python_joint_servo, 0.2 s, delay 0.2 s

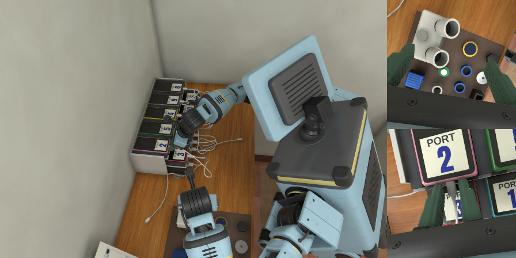R joints 129 -5 -88 66 73 -76 53, 626 120 155, 46 17 -87, 34 -94 0, 21. L joints 148 84 -79 122 121 -97 -15, 376 344 271, 18 -34 -92, -88 -48 0, 94. Torso joints 337. Base. Camera 181 655 1125, 33 -53 -78, -88 -47 -5
right.servo_j([2.248, -0.085, -1.532, 1.145, 1.271, -1.328, 0.919])
right.gripper.move(0.021)
left.servo_j([2.588, 1.460, -1.382, 2.124, 2.105, -1.701, -0.255])
left.gripper.move(0.094)
torso.move(0.337)
base.move(0.000, 0.000, 0.000)

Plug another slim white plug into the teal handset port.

right.servo_j([2.310, -0.056, -1.505, 1.195, 1.319, -1.371, 0.928])
left.servo_j([2.552, 1.323, -1.472, 1.991, 1.837, -1.651, 0.159])
left.gripper.move(0.078)
torso.move(0.339)
